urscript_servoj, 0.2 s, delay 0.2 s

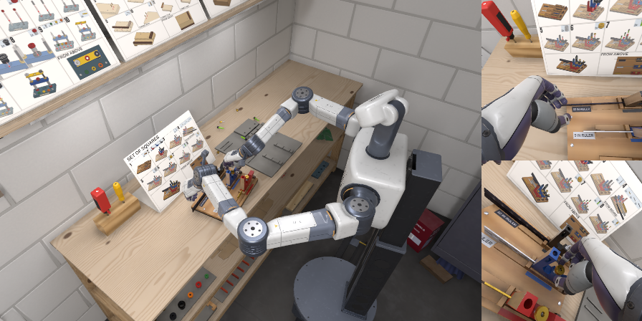R joints 91 24 -105 93 52 -66 82, 623 -54 89, 0 -1 -100, 100 -1 0, 9, tips 11 29 124, 16 63 124, 7 44 68, -9 39 60, -21 40 54. L joints 86 36 -88 77 76 -62 67, 690 153 147, -13 -40 -91, -94 -25 24, 18, tips 15 -31 124, 21 -64 125, 4 -63 125, -12 -64 122, -27 -66 110. Torso joints 726. Base. Camera 172 970 1253, 26 -67 -70, -93 -36 -1
servoj([1.5872, 0.4207, -1.8346, 1.6217, 0.9108, -1.1588, 1.4342]) # right
rq_move(230) # right
set_thumb([0.011, 0.029, 0.124]) # right
set_index([0.016, 0.063, 0.124]) # right
set_middle([0.007, 0.044, 0.068]) # right
set_ring([-0.009, 0.039, 0.060]) # right
set_little([-0.021, 0.040, 0.054]) # right
servoj([1.5072, 0.6315, -1.5309, 1.3362, 1.3269, -1.0833, 1.1734]) # left
rq_move(207) # left
set_thumb([0.015, -0.031, 0.124]) # left
set_index([0.021, -0.064, 0.125]) # left
set_middle([0.004, -0.063, 0.125]) # left
set_ring([-0.012, -0.064, 0.122]) # left
set_little([-0.027, -0.066, 0.110]) # left
set_torso([0.726])
set_base([0.000, 0.000, 0.0000])

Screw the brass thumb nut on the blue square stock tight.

servoj([1.6100, 0.5339, -1.8766, 1.5472, 1.3315, -0.6828, 0.4647]) # right
rq_move(226) # right
set_thumb([0.015, 0.030, 0.125]) # right
set_index([0.015, 0.064, 0.125]) # right
set_middle([0.006, 0.043, 0.074]) # right
set_ring([-0.010, 0.041, 0.065]) # right
set_little([-0.021, 0.039, 0.058]) # right
servoj([1.4960, 0.6292, -1.5193, 1.3318, 1.3189, -1.0859, 1.1697]) # left
rq_move(206) # left
set_torso([0.728])
set_base([0.000, 0.000, 0.0001])
